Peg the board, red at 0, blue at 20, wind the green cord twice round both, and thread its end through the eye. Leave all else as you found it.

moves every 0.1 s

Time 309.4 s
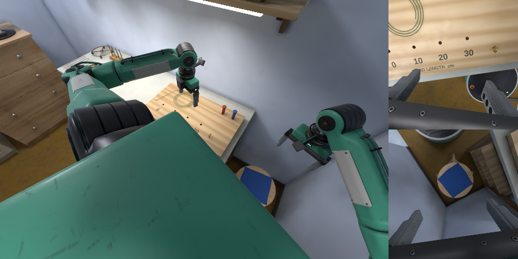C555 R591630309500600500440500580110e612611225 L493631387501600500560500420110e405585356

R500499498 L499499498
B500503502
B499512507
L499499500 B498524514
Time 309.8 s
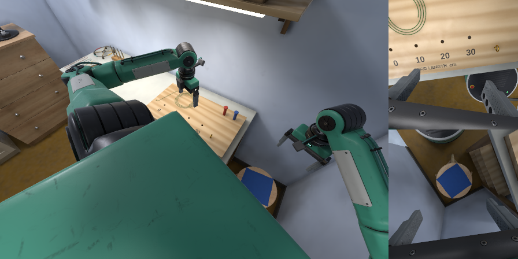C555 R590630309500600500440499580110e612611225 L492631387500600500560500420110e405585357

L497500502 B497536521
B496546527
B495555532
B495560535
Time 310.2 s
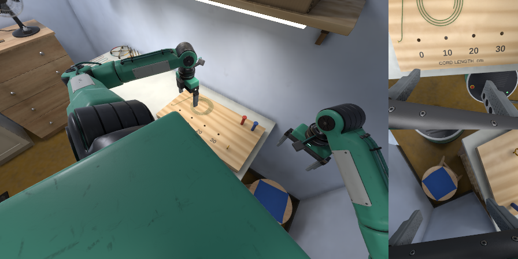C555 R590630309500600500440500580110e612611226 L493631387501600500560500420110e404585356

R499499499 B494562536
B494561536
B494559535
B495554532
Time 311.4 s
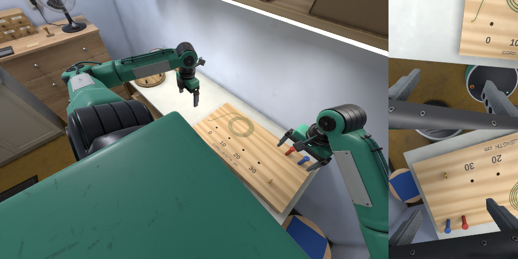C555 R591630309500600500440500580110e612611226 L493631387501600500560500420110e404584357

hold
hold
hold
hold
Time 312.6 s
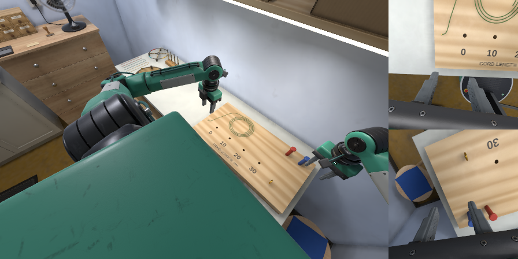C555 R613640299500600500448500585050e628599207 L517639378500600499556499417051e427599363

R545521477500506500500 L552514479501503500500e551524507
R543520477500505500500 L550514480500503500500e549517507
R541519478500505500500 L549514480500503499500
R538517480501505500500 L548513480500504499500
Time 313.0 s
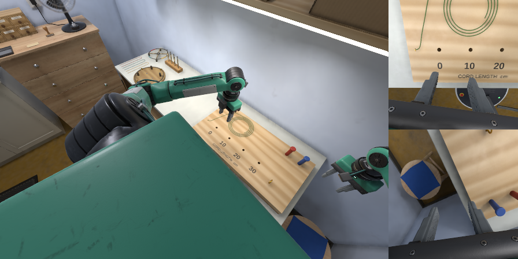C555 R632650289499600500455500589050e629600197 L541646369500600500552500415051e447608366

R534515482501505499500 L549513479500504499500e550514498
R529513484500504499500 L549513479500504500500e550507500
R525511487500503500500 L549513480501504500500e551508496
R520509489500502500500 L550513480501504499500e551511491
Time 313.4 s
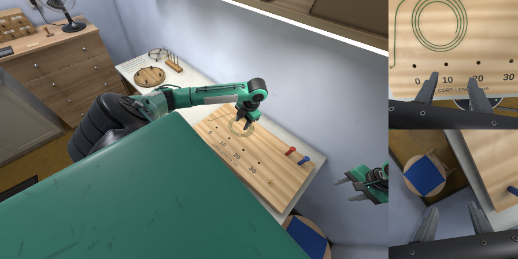C555 R644656284499600500460500592050e629600191 L561652361499600500547500412051e467613364

R515506492500502500500 L550512480500503499500
R508503495 L549511480500502499500
L549511480500502499500
L550511480500502499500
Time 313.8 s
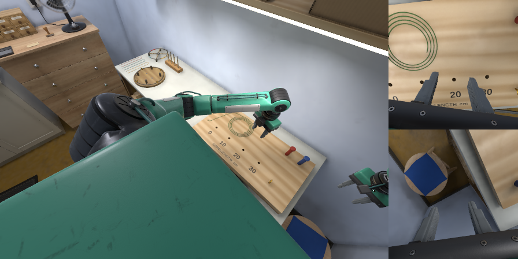C555 R647657282499600500461500592050e629600190 L580657354500600500544500410051e487617359

L550510480500502500500
L549510481501502500500
L547509481501503499500
L543508483
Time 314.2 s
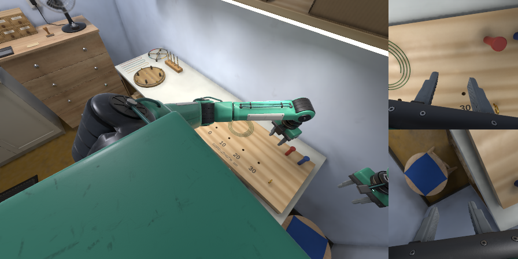C555 R647657282499600500461500592050e629600190 L602662345499600500541500409051e507616350

L539507484500502499500
L534506487
L529505489500501499500
L522504491
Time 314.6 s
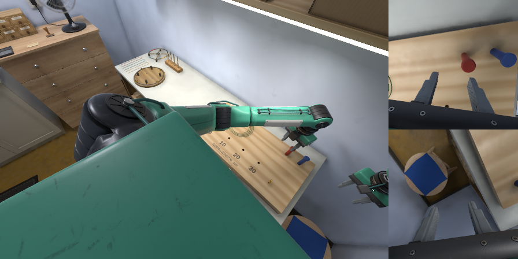C555 R647657282499600500461500592050e629600190 L617665340500600500539500408051e522613342

L516502493500501499500
L508500496
hold
hold
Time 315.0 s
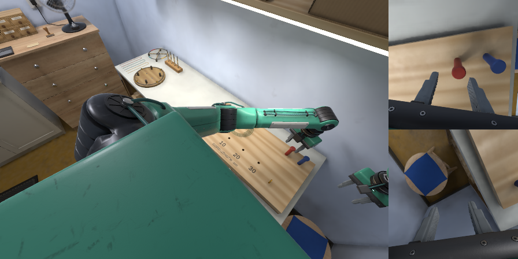C555 R647657282499600500461500592050e629600190 L620665339500600500538500408051e526612339

L498499501500500500500
hold
hold
L499499499
hold
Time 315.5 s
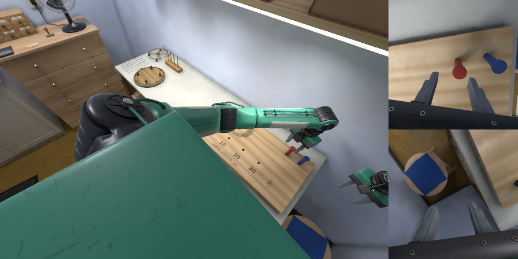C555 R647657282499600500461500592050e629600190 L620665339500600500538500408051e526612339

R497498500 L498498499
L497498500
R498498500
L498499500
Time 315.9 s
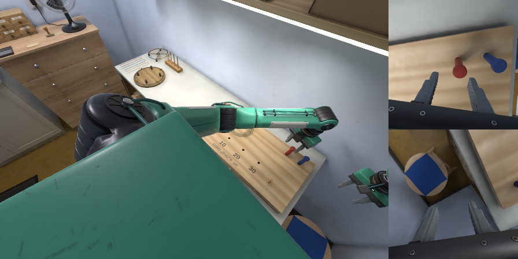C555 R647657282499600500461500592050e629600190 L620665339500600500538500408051e526612339

hold
hold
L506508497
L512516496
L510521496
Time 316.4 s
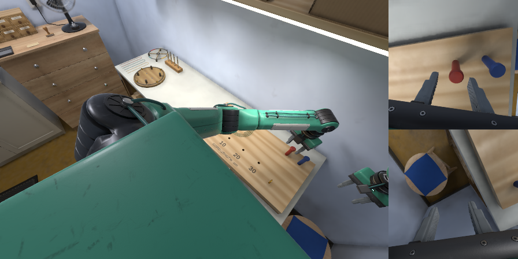C555 R647657282499600500461500592050e629600190 L622669338500600500538500408051e529611337

L503520498
L498517499
L498512500
L499506500
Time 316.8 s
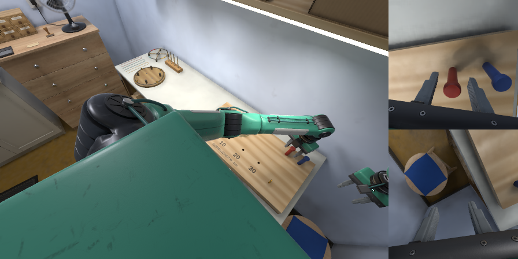C555 R647657282499600500461500592050e629600190 L623676337500600500538500408051e530613334

L498502500
hold
hold
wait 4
L499499501
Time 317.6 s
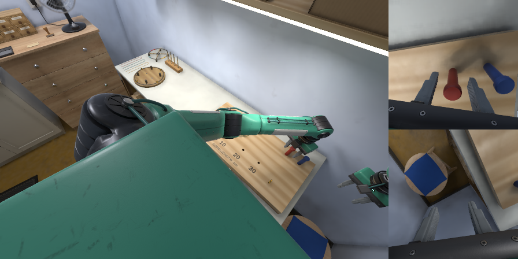C555 R647657282499600500461500592050e629600190 L623677338500600500538500408051e530613333

hold
hold
hold
L498498499500500500460
L498498500500500500460
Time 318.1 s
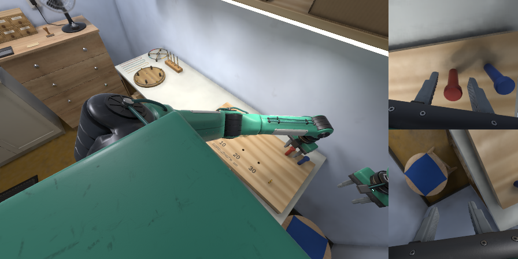C555 R647657282499600500461500592050e629600190 L623677338500600500538500408051e530613333

L498499500500500500460
L498499500500500500475
hold
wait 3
L499495500
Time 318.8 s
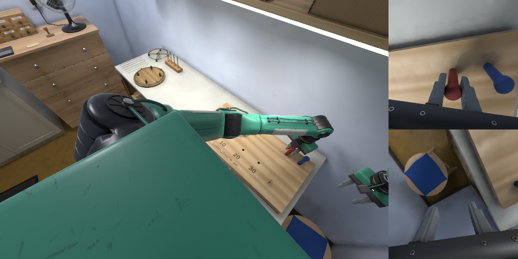C555 R647657282499600500461500592050e629600190 L623677338500600500538500408025e530613334

L498487500
L498478501
L497472501e501491509
L492473503e496492513
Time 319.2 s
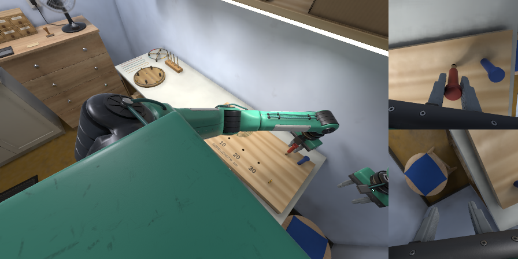C555 R647657282499600500461500592050e629600190 L623669338500600500539500408025e529611336

L482479508
L469488514
L457494520
L451498523
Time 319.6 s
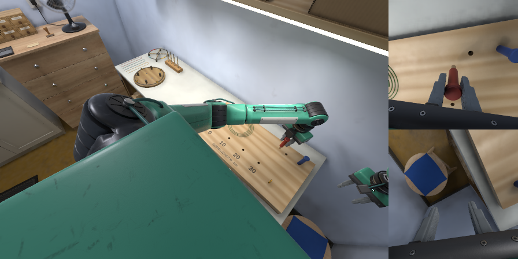C555 R647657282499600500461500592050e629600190 L612663343500600500538500408025e518613345

L449499523
L449499523
L450499523
L450500523
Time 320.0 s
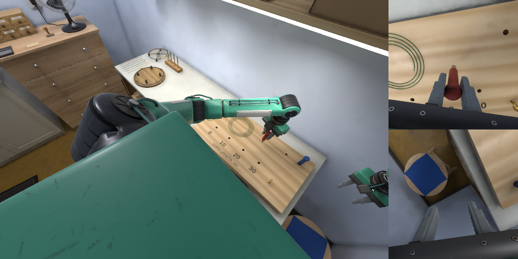C555 R647657282499600500461500592050e629600190 L592663353500600500538500408025e498617354

L450499523
R497500506 L450499523
R494501518 L450499522e454493516
R490503531 L450500523
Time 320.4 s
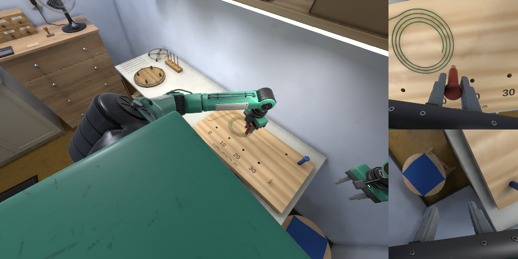C555 R646657287499600500461500592050e629601193 L569663364500600500538500408025e478616362

R488504540500500499500 L450500523
R487505545e490499546 L452500522
R487505546e488497548 L454502521
R488504544e486496547 L458503519
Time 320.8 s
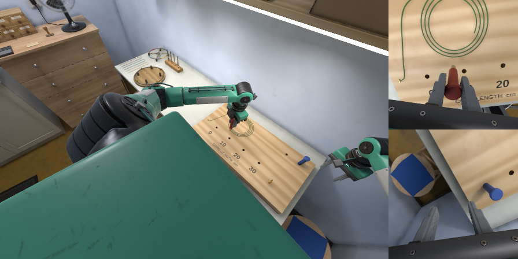C555 R641660306500600500461500592050e625601211 L549664373500600500538500408025e458612365

R488505540 L462504516
R490503534 L468504513
R491503529 L474505511
R494502524 L480503508
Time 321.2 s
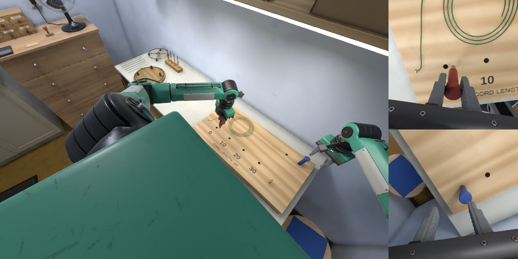C556 R637661320500600499461500592050e619599226 L537666379500600500538500408025e446607366

R495502519 L484502505
R497501512 L490501503
R498500505 L495500501
hold
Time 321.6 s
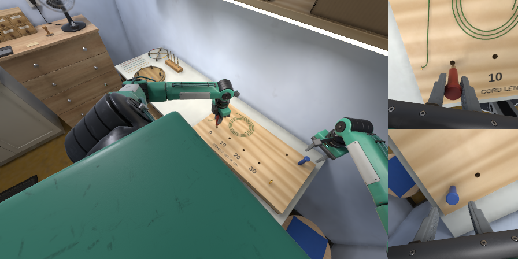C556 R636662325500600500461500592050e616598233 L533667380500600500538500408025e442605366

hold
hold
hold
R499498498 L500499498
R500499497 L501499498
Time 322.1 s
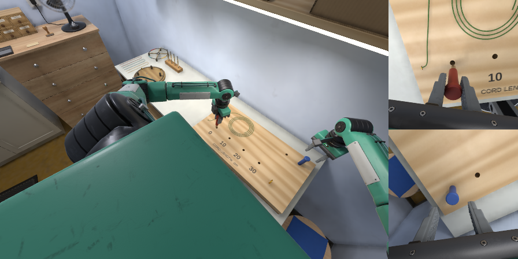C556 R636662325500600500461500592050e616598233 L533667380500600500538500408025e441605366

R500499497
L500499498
hold
hold
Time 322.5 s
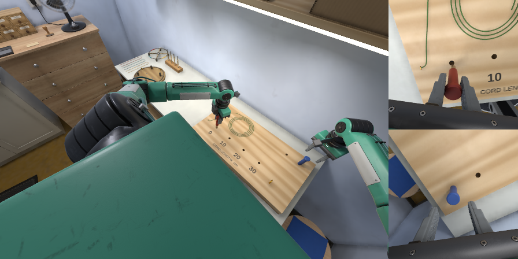C556 R636662324500600500461500592050e616598233 L534667380500600500538500408025e442605366

R496511498 L501502502
R494523497 L503505504
R494529497 L503505503
R498525498 L501504500
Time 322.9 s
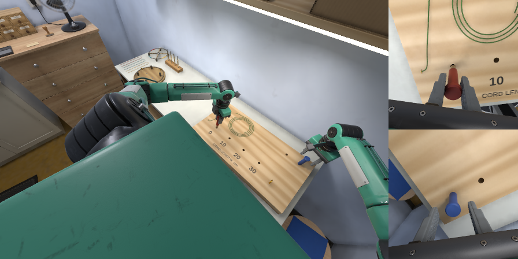C556 R634671324500600500461500592050e614602233 L535669381500600500538500408025e443606366

R499520498 L499504499
R500514498 L499504498
R499507498 L500504499
L500505499
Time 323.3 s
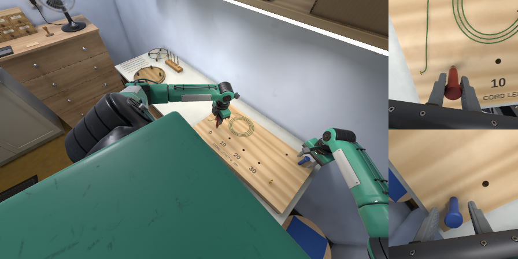C556 R634677324500600500461500592050e611604234 L535671381500600500538500408025e443607365

hold
L500501498
hold
hold
R500499498501500500460 L500504499
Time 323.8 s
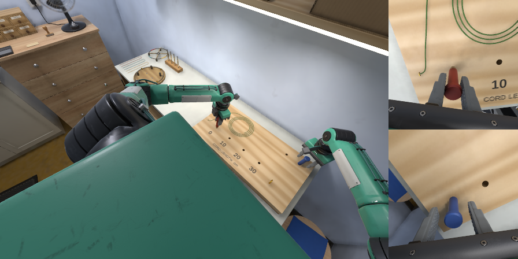C556 R634677324500600500461500592050e612604234 L535672381500600500538500408025e443607365

R500499498501500500460 L500509499
R499499498500500500460 L499511499
R499499499500500500473 L499508499
L500506499
